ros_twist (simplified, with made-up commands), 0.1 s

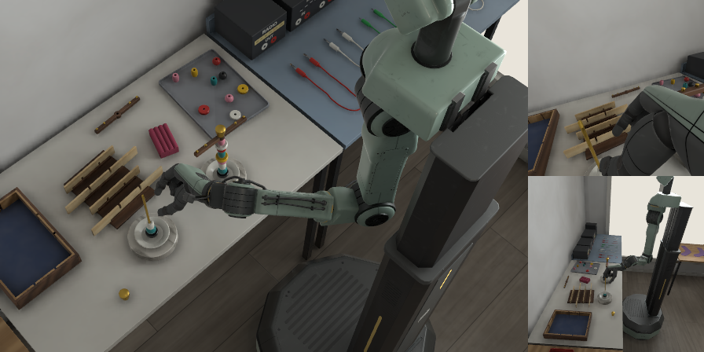R 442 322 178, 38 58 -73, 84 -55 0, 24, tips 19 24 149, 20 81 150, 8 52 81, -13 49 74. Base. Camera -325 785 1726, 35 -38 -85, -71 -70 2

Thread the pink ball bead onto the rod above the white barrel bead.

twist: {linear: {x: 0.035, y: -0.110, z: 0.191}, angular: {x: -0.01, y: 0.04, z: -0.08}}
gripper: {position: 0.025}
thumb: {thumb_x: 0.004, thumb_y: 0.009, thumb_z: 0.000}
index: {index_x: -0.002, index_y: -0.010, index_z: 0.006}
middle: {middle_x: 0.000, middle_y: 0.000, middle_z: 0.000}
ring: {ring_x: 0.000, ring_y: 0.000, ring_z: 0.010}
cmd_vel: {linear: {x: 0.000, y: 0.000}, angular: {z: 0.00}}
